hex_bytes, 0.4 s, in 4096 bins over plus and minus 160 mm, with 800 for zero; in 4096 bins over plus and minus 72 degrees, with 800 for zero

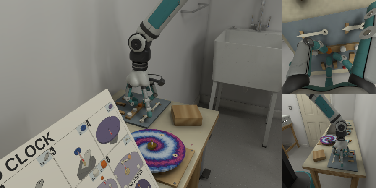R -1 497 940, 0 100 0, -100 0 0, 21, tips 0 -19 132, 113 -37 129, 11 15 132, -11 15 132, -111 -36 131. Base. Camera 524, 0 43 90, 100 -1 0

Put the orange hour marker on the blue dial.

7FC7FC890800800800DC9800800800800800800800800800800800800800800800800800800
